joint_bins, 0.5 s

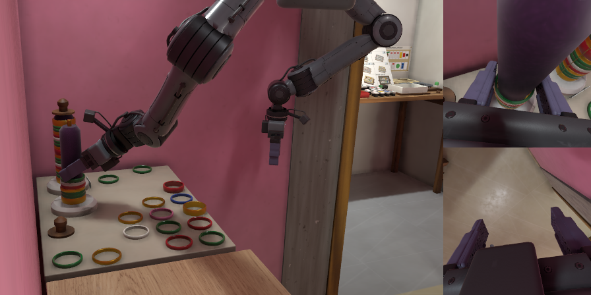R joints -55 9 -12 118 10 -63 6, 80 -215 39, 0 0 -100, 0 -100 0, 94. L joints 35 41 -90 84 27 -40 -108, 557 226 101, 82 0 -57, 0 -100 0, 57. Torso joints 616. Base. Camera 28 1309 519, 14 -95 -29, -99 -15 3

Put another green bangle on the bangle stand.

128 128 128 128 128 128 128 255 127 129 127 130 130 127 127 196 128 128 128 128
